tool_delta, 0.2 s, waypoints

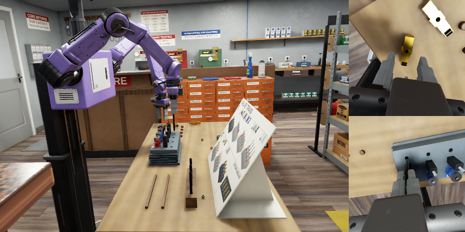R -14 278 1195, 0 100 0, -7 0 -100, 7. L -94 395 1533, 0 100 0, 77 0 -64, 42. Base. Camera 474, -1 25 97, 100 5 0

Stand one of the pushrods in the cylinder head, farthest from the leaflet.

R500500504500500499494 L500500500 B500500500
